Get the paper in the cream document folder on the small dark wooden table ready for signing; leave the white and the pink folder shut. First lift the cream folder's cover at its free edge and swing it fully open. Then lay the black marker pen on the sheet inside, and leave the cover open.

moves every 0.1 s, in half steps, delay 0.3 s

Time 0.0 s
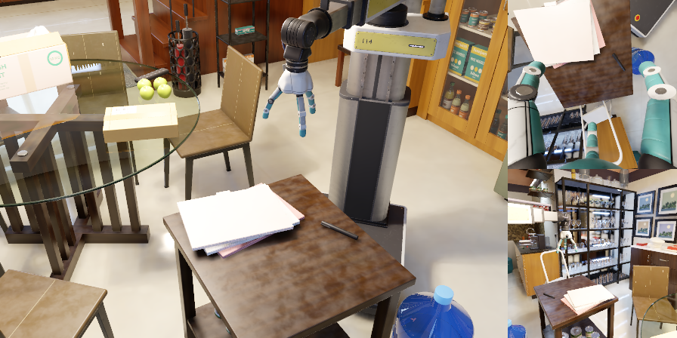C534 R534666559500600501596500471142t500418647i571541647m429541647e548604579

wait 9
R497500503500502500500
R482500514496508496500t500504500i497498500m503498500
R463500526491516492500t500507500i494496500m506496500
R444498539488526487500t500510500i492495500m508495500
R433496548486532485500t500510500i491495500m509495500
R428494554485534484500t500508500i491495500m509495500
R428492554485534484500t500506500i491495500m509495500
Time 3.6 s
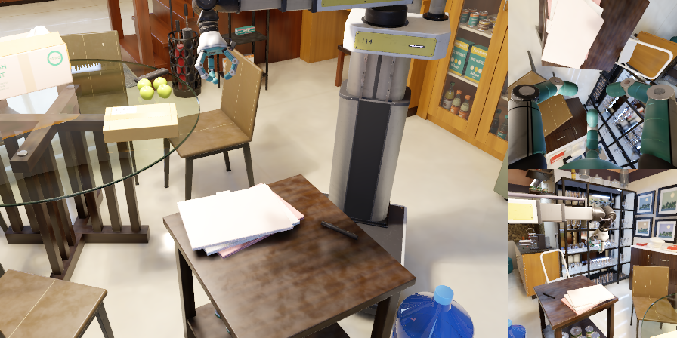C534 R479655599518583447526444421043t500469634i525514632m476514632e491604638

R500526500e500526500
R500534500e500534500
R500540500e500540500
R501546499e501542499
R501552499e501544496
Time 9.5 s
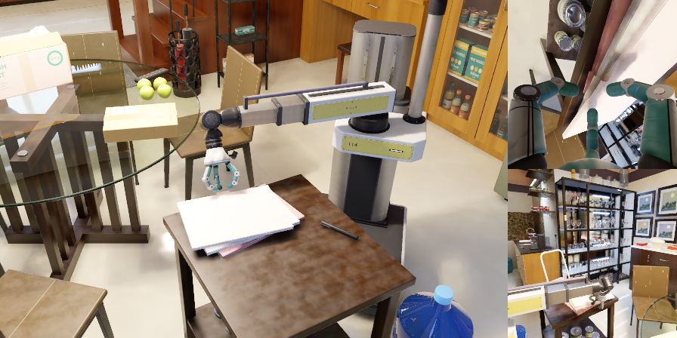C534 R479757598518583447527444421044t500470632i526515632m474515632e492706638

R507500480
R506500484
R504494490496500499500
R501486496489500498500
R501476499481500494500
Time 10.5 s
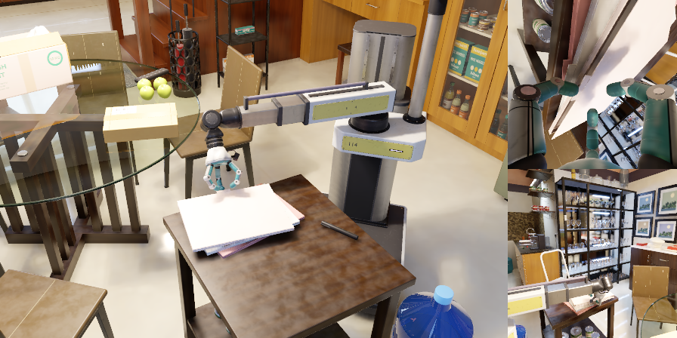C534 R481750591523571433522429433045t500470633i526515632m474515632e491706639

R502446491468500490500
R504442490468500490500
R505442486470500489500
R506438481470500489500
R507436477470500489500
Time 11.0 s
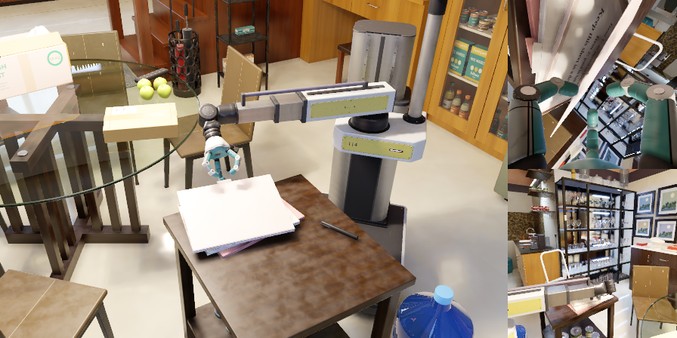C534 R482735589528547416515412456045t500470633i526515632m474515632e489707646

R510440474471500490500
R511462472483500495500
R511492470497500500500
R513528458514500505500
R517554448527500508500
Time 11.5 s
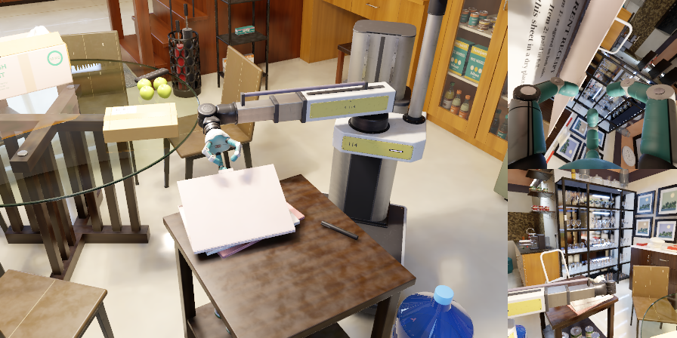C534 R484721583531523408507403478045t500470633i526515632m474515632e489706645

R518558447529500510500
R513548458525500509500
R507528477516500506500
hold
hold
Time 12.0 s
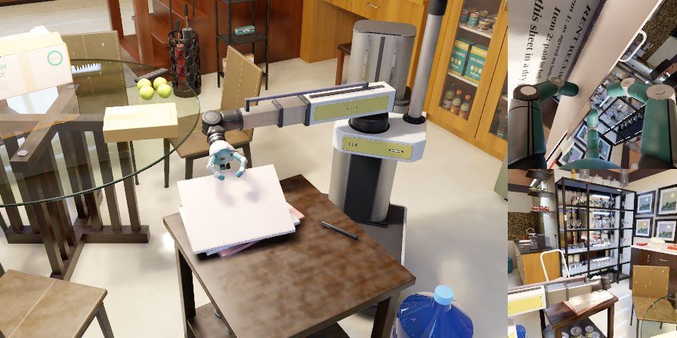C534 R488732571529542414513409461045t500470633i526515632m474515632e493706632

hold
hold
R500492500e501494501
R500478500e501478501
R500462500e501464501
R500448500e500456503
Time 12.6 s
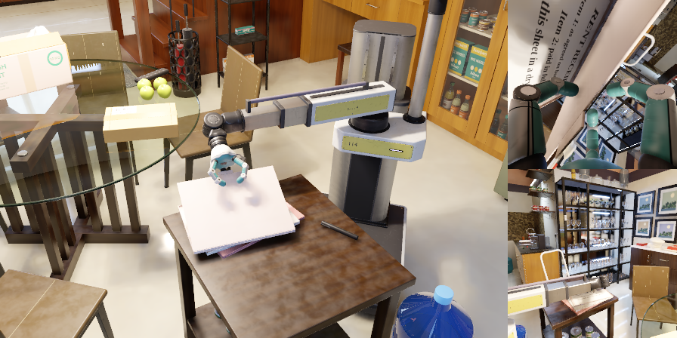C534 R488733570529545415514410458045t500470633i526515632m474515632e494706630

R500440500e502454504
R500444500e500456503
R500448500e501456501
R500448500e501456501
R500450500e501456501
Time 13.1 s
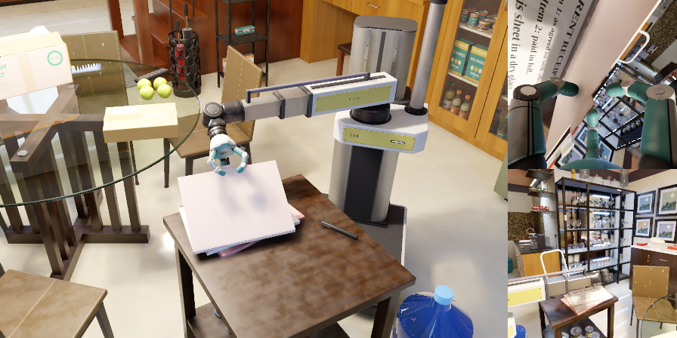C534 R488721570529543414514410459045t500470633i526515632m474515632e494694631

R500452500e501456501
R500458500t500501500e501456499
R500472500e503466497
hold
hold
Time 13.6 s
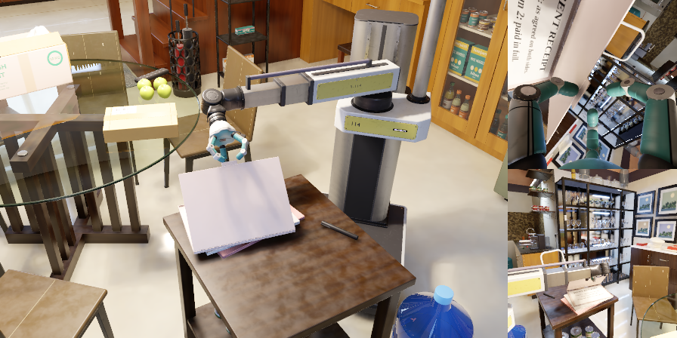C534 R488709570529544415514410459045t500470633i526515632m474515632e494682631

hold
Rt500499500
hold
R501498496499504499500
R505492486496512496500
R507486474493520496500
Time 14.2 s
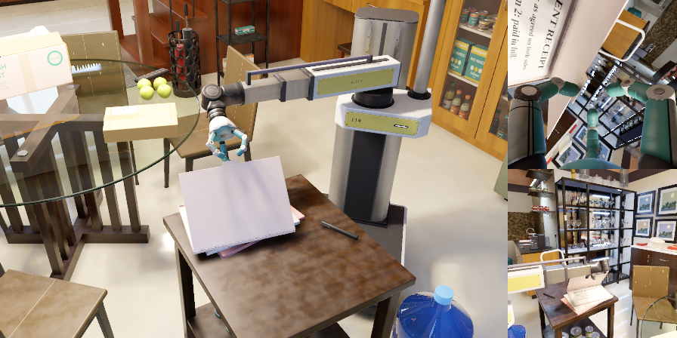C534 R488707570529545415514410458045t500470633i526515632m474515632e494680630

R506482463490528496500
R506480457490534494500
R509480457490536494500
R510480456490536494500
R510482456490536494500
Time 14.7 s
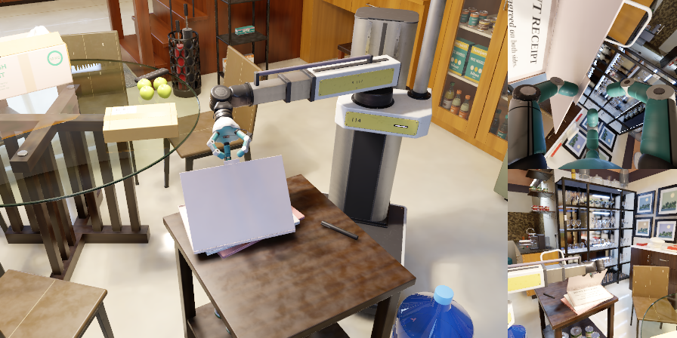C534 R489704562512539409503408461045t500469633i526515632m474515632e504680628

R510486453493538493500
R513492447494538495500
R518498441499536499500
R522512434506534502500
R527518425510530506500
